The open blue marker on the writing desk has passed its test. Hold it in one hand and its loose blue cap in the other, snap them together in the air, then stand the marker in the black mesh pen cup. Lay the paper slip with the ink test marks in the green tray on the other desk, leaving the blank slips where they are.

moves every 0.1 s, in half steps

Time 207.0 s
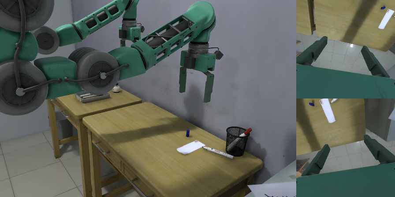C521 R542569439500600500558500419104e469534386 L482556518500600500558500419104e404529478

hold
B500495500
B500482500
B500466501
B500455501
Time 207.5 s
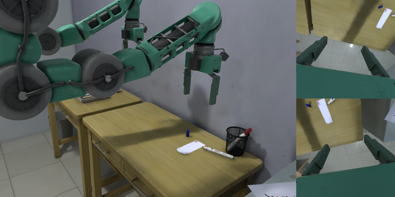C521 R545569435500600500558500419104e473534381 L485556514500600500558500419104e408529473

B500455500
B500465500
B500482500
hold
hold
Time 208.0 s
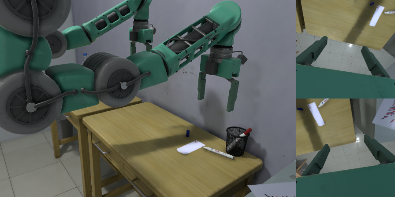C521 R555569422500600500558500419104e482534369 L494556501500600500558500419104e417529461

hold
hold
hold
hold
R501504504500494500460 L504504499500500500460
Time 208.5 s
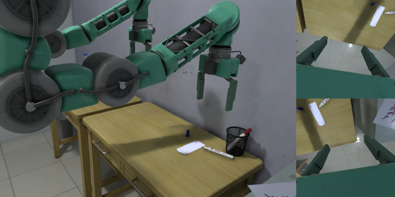C521 R554569422500600500559500419104e481534369 L494556501500600500558500419104e417529461

R504506509498488501460 L509508499502502499460
R508512516497480499460 L516512499501502497460
R512516521497472499500 L522514500502502496500
R512520525496466501460 L526520499502504496460
R514522529494462499460 L532524498502506496460e513516501
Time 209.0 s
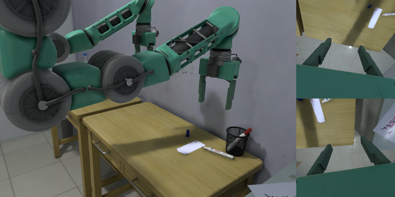C521 R557573427500600497575498434080e484534372 L499560501502600501556500417076e419533461

R516522530494460499460e509498513 L538530499503506493460e516518502
R516522530494460499460e514492522 L542532498503506493461e507512500
R516522530496460501460 L545536496503506493500
R517520532496460501500 L551534497504506492500
R516524530494460499500 L549538498504508492500
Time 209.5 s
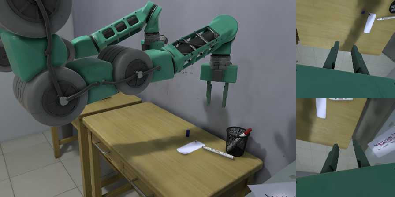C521 R561579435502600492594496465035e488532379 L511569500508600504552499414032e423536462

R514524529494460499500 L548538497504508492500
R513524530496460501500 L548538497504508492500
R516522530496460501500 L551538497503506491500
R518522531496460498500 L549536498503506491500
R517522532496460498500 L549536498504508492500
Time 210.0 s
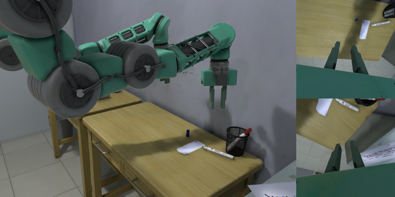C521 R565585443506599489600494500026e492530385 L523578500515599506546499411032e429541462

R516522530496460501500 L548538497504508492500
R516522530496460501500 L550538495504508492500
R517522532494460499500 L548536497504506492500
R516524530494460499500 L548536497503506491500
R517522532496460501500 L548538497503506491500
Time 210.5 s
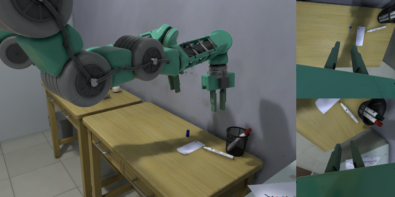C521 R569591451509599487593496536026e496527391 L536588499522597509540499408032e434542462

R517522532496460501500 L549538498504508492500
R517520532496460498500 L547534498504508492500
R517522532496460498500 L540530499503506493500
R514524532496460501500 L534526497503506493500
R517522532496462501500 L531522499
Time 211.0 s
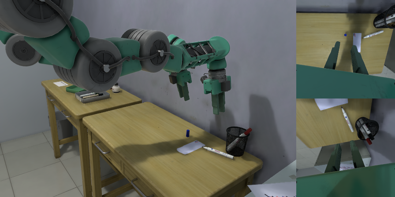C521 R573596459514598487575499566026e500524398 L547596498527596510535500406032e439542462

R514518529497466499500 L526518499502504496500
R511516524497470499500 L521514498502502496500
R507512517497478499500 L512512497501502497500
R507508510497486499500 L509508499
hold
